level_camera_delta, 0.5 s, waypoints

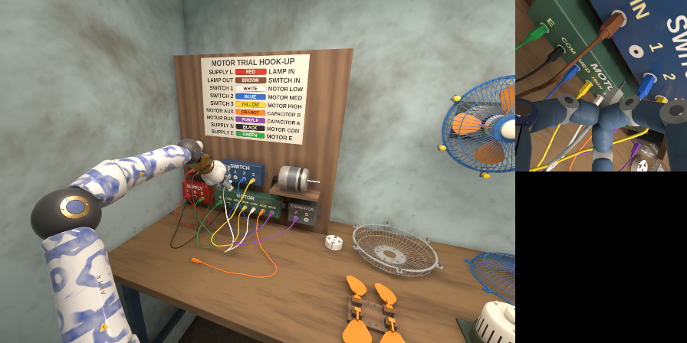R -109 338 817, 36 67 65, 91 -40 -9, 1, tips 0 -10 133, 5 3 130, -8 6 133. Base. Camera 547, 1 33 94, 100 -2 0

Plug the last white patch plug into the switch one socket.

R504506529501494501499t500506496i496498497m508495494 B500500500
